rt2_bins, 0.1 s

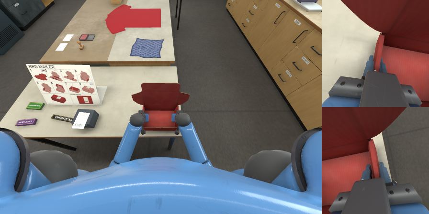R 451 -114 831, 50 1 -86, -2 -100 -2, 25. L 456 124 827, 52 0 -86, 0 -100 0, 13. Base. Head 0 60. Camera 95 1 1583, 50 0 -87, 0 -100 0

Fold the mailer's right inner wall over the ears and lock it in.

0 128 128 129 128 128 128 255 128 128 128 128 128 128 243 128 128 128 128 128
